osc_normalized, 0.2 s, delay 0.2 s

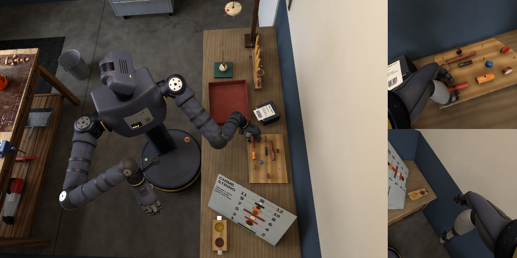R 497 -73 1263, 0 0 -100, 100 0 0, 96, tips 15 -12 123, 21 106 124, 4 106 125, -13 107 122, -28 104 102. L 345 542 809, 38 -17 -91, -40 -92 0, 16, tips 15 -25 125, 15 -69 126, 6 -43 74, -10 -40 66, -22 -39 59. Camera 783 125 2424, -39 7 -92, 43 90 -12

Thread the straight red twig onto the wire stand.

[0.000, 0.000, 0.000, 0.000, 0.000, 0.000, -1.00, 0.000, 0.000, 0.000, 0.000, 0.000, 0.000, 0.000, 0.000, 0.000, 0.000, 0.000, 0.000, 0.000, 0.000, 0.000, 0.006, 0.000, -0.004, -0.006, -0.014, 0.001, 0.87, -0.001, -0.045, 0.000, 0.001, 0.038, 0.000, 0.000, 0.000, 0.000, 0.000, 0.000, 0.000, 0.000, 0.000, 0.000]
